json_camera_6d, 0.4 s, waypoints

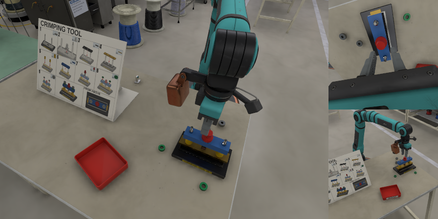R 122 45 522, -3 69 73, -44 64 -63, 35. Base. Camera 564, 3 -69 -73
{"arm": {"position": [0.122, 0.045, 0.522], "rotation": [0.899, 0.335, -0.283, -0.437, 0.644, -0.627], "gripper": 0.035}, "base": [0.000, 0.000, 0.000]}

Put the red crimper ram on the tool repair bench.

{"arm": {"position": [0.133, 0.050, 0.525], "rotation": [0.899, 0.330, -0.288, -0.437, 0.647, -0.625], "gripper": 0.035}, "base": [0.000, 0.000, 0.000]}
